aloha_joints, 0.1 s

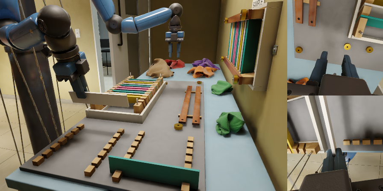R joints 21 -17 117 18 -106 -17, 312 -234 145, 0 31 -95, 0 -95 -31, 5. L joints 15 18 88 0 -107 -105, 527 339 194, 0 0 -100, -100 0 0, 32. Torso joints 831. Base. Camera 667 -728 328, -28 90 -32, 96 28 -3
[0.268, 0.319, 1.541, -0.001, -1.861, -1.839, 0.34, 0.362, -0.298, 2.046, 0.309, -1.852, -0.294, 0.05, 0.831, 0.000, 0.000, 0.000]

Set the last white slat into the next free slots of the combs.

[0.268, 0.319, 1.541, -0.001, -1.860, -1.839, 0.34, 0.241, -0.316, 2.050, 0.433, -1.823, -0.152, 0.00, 0.831, 0.000, 0.000, 0.000]
